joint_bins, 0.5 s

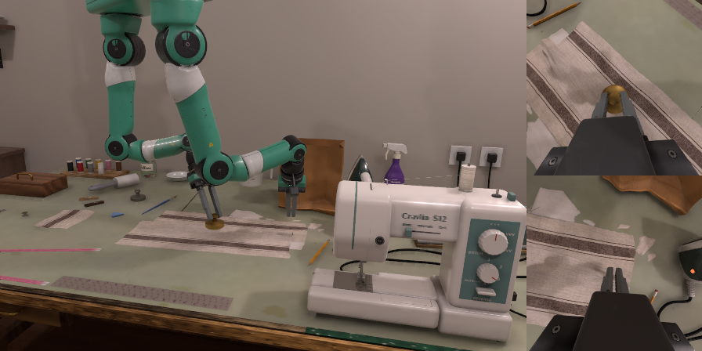R joints 10 7 97 -161 92 124, 363 -182 77, 25 28 -93, 76 -65 0, 4. L joints -44 -13 116 -160 80 139, 153 -61 76, 4 -50 -87, -100 -7 0, 23. Torso joints 436. Base. Camera -428 -1109 530, 57 78 -26, 81 -59 1

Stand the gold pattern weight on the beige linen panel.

131 132 120 132 132 106 45 128 128 128 128 128 128 0 128 128 128 128
